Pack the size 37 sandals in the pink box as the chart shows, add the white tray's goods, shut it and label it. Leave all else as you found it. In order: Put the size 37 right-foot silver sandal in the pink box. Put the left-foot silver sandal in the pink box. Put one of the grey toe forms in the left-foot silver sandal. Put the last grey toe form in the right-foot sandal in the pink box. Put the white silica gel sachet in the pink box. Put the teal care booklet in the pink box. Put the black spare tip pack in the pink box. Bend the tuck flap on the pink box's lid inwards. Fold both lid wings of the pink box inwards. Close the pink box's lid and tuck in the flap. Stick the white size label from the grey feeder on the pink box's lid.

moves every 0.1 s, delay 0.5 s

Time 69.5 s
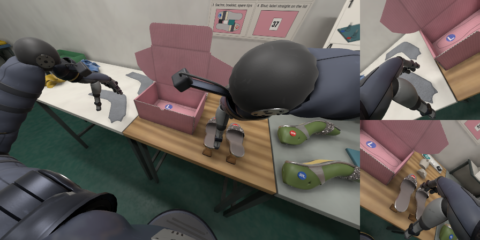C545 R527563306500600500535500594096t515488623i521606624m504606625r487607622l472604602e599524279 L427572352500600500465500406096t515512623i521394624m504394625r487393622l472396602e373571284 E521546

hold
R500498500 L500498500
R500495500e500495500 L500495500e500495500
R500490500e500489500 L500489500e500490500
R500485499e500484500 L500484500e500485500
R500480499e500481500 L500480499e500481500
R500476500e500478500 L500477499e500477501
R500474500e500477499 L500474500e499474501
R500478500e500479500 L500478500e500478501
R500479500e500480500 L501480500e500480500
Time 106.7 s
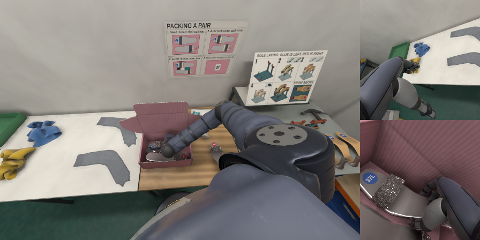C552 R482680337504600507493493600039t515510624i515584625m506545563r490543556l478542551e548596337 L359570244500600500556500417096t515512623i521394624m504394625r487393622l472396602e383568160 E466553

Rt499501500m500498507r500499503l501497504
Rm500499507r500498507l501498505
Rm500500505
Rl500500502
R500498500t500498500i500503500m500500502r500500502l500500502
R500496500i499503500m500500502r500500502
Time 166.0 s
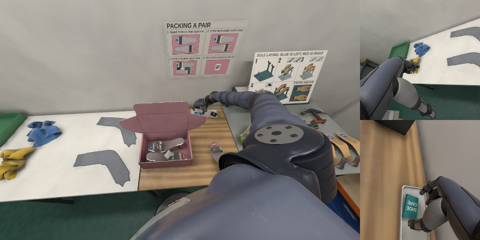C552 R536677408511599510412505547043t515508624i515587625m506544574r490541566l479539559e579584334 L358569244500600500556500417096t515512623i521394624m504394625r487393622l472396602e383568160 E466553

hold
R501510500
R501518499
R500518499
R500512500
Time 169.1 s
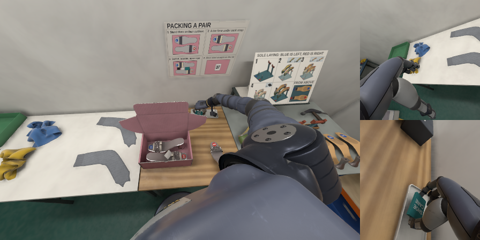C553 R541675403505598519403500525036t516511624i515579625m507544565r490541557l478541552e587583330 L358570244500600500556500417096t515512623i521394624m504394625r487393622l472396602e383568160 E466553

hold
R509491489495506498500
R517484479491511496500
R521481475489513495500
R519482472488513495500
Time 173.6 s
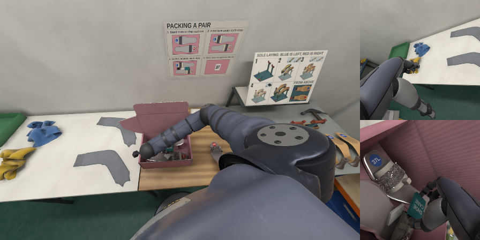C552 R481669330546589500493503600037t516511624i515579625m507545563r490542557l478542551e531598334 L358569244500600500556500417096t515512623i521394624m504394625r487393622l472396602e383568160 E466553

R500511500t500507500i500493500r500501499
R500507499t500502500i500498500
Rt500499500i500501500r500499500
Rt500498500i500502500r500499501
Rt500497500i500503500
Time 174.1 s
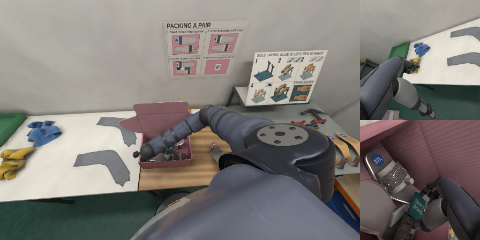C552 R481673330546589500493503600037t516511624i515579625m507545563r490542557l478542551e531600333 L358569244500600500556500417096t515512623i521394624m504394625r487393622l472396602e383568160 E466553

Rt500496500i500504500
Rt500497500i500504500m500500502r500500501l500499501
Rt500499500i500503500m500499505r500499504l500498504
Rt500501500m500498507l500499503
Rm500499507r500497504l501498503
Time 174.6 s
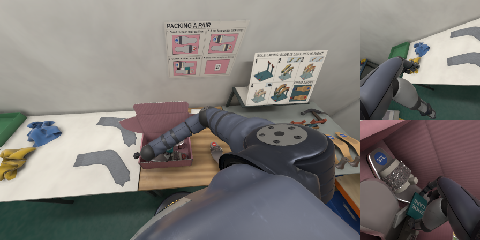C552 R481674330546589500493503600041t515508624i515582626m507545563r490542557l478542551e531600333 L358569244500600500556500417096t515512623i521394624m504394625r487393622l472396602e383568160 E466553

Rm500500506r500499505l501499504
hold
Rr500501503l500501503
R500497500l500500502
R501483500m500500501
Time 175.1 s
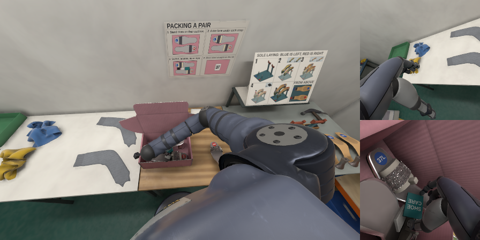C552 R481674330546589500493503600043t515507624i515586626m507543570r490540561l478540555e531600333 L358570244500600500556500417096t515512623i521394624m504394625r487393622l472396602e383568160 E466553

R504466501t500501500i500499500e506486511
R513458501500501501500i500501500r500500501e515482515
R523459502501502503500i500499500e523477517
R538471503502505504500t500505500i501495500m500500499r500500499l500500499e533474518
R550484503502507506500t499502500i500498500m499500500r499500500l501500500e544475514
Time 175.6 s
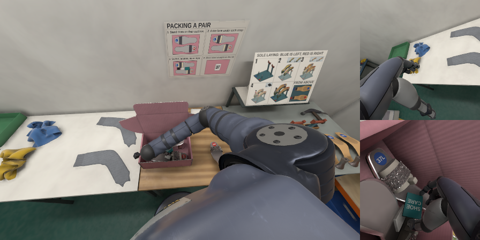C552 R482669330546589500493504600043t515507624i515586626m507544574r490540565l479539560e531600333 L358570244500600500556500417096t515512623i521394624m504394625r487393622l472396602e383568160 E466553

R556491503501508507500t500505500i500496500m500500499r500500499e554479507
R556493503501508507500t499500500i500499500m500500501r500500501
R555493503502508507500i500501500
R555494504502508507500t500499500i500499500
R554494508502509508500t501501500i499500500
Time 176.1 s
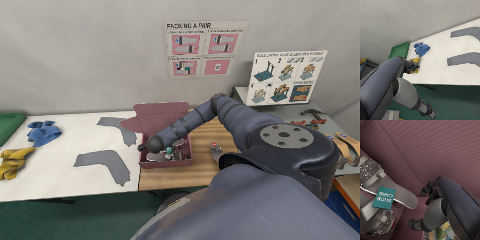C552 R497654331539592500499500600038t515510624i515582626m506544574r490540565l479539559e547587342 L359570244500600500556500417096t515512623i521394624m504394625r487393622l472396602e383568160 E466553

R554495512503509508500t501503500i500498500
R552496518503510509500t500505500i500496500m500500499r500500499l500500499
R550498523503510509500t500503500i500497500r499500500l499500500
R547500528503510509500t500503500i500496500
R544502533503511509500t500507499i500493499m500500497r500501498l500501498
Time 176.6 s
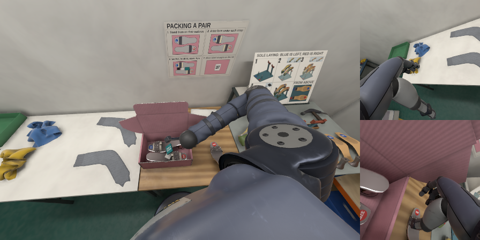C552 R529650334524597498516498599037t515511624i515581626m506544575r490540566l479539560e581576337 L358570244500600500556500417096t515512623i521394624m504394625r487393622l472396602e383568160 E466553

R538505538503510508500t500501500i500497500m500500501r501500500l501500500
R532509542502509507500i500501500m500500501r500500501
R526512546502507507500t500498500
R521515548502506506500
R515517548502505504500
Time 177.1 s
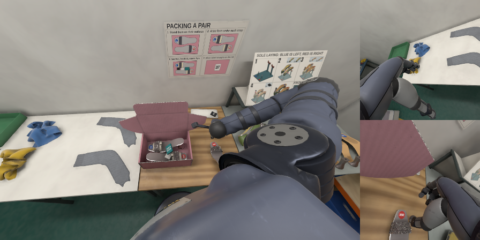C552 R552650347508600500534497594028t515517624i515576625m506544573r490540566l478539559e606557321 L358570244500600500556500417096t515512623i521394624m504394625r487393622l472396602e383569160 E466553

R510519549502504503500
R507520550501503503500
R505520549501503503500e479515521
R504521549501503503500e475517522
R504522549502503502500e473521520
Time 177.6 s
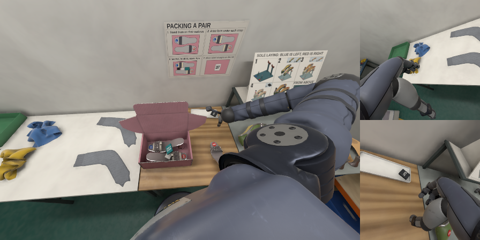C552 R565658372497600503546499589029t515517624i515577625m506544574r490540566l479539560e607555320 L358570244500600500556500417096t515512623i521394624m504394625r487393622l472396602e383568160 E466553

R503530542501502501500e468526520
R500533536
R499522521
R499508506
hold
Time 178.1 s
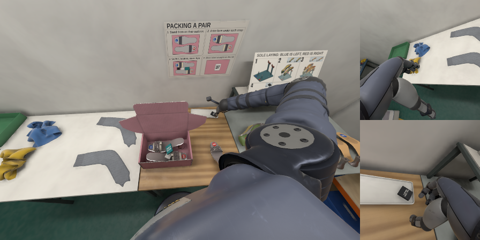C552 R569669399491600505551500586029t515517624i515577625m506544574r490540566l479539560e596565330 L358570244500600500556500417096t515512623i521394624m504394625r487393622l472396602e383569160 E466553

hold
hold
hold
hold
R500502500
